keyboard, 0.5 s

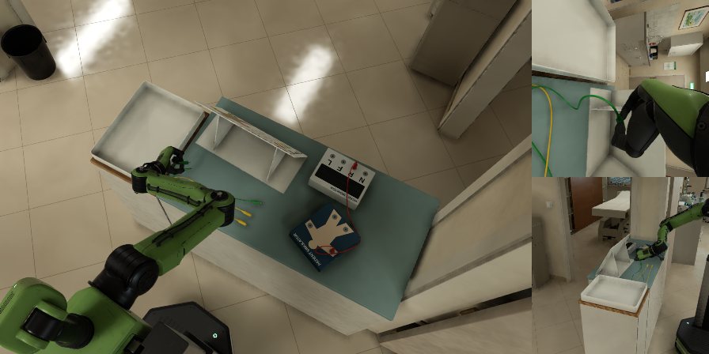R -242 1519 695, 70 70 14, -18 -2 98, 1, tips 17 34 106, 18 57 108, 7 44 65, -10 43 58. Base. Camera 2526, 3 92 39, 100 -3 0

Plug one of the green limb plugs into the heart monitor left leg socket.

> d1 x1 B 0 0 -13.5
